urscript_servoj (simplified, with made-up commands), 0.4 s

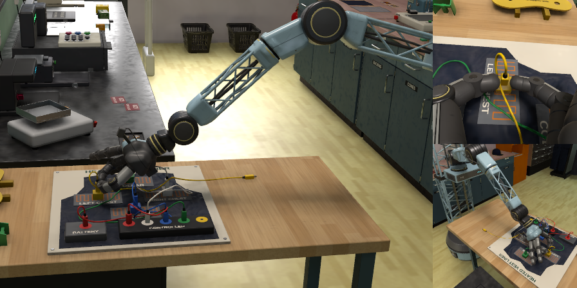R joints 17 71 14 64 -9 -9 80, 1121 -156 915, 83 -3 -56, -2 -100 2, 14, tips 0 -19 157, 30 120 161, 0 17 160, -30 121 160. Torso joints 591. Base. Camera 1180 1562 1701, -20 -91 -36, -98 20 4
servoj([0.3036, 1.2361, 0.2448, 1.1204, -0.1543, -0.1552, 1.3990])
rq_move(232)
set_thumb([0.000, -0.019, 0.157])
set_index([0.030, 0.120, 0.161])
set_middle([0.000, 0.017, 0.160])
set_ring([-0.030, 0.121, 0.160])
set_torso([0.591])
set_base([0.000, 0.000, 0.0000])

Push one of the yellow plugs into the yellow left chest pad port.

servoj([0.3218, 1.0803, 0.2349, 1.2771, -0.1253, -0.1020, 1.3928])
rq_move(229)
set_thumb([0.000, -0.021, 0.158])
set_index([0.030, 0.125, 0.157])
set_middle([0.000, 0.018, 0.160])
set_ring([-0.030, 0.130, 0.152])
set_base([0.000, 0.000, -0.0001])
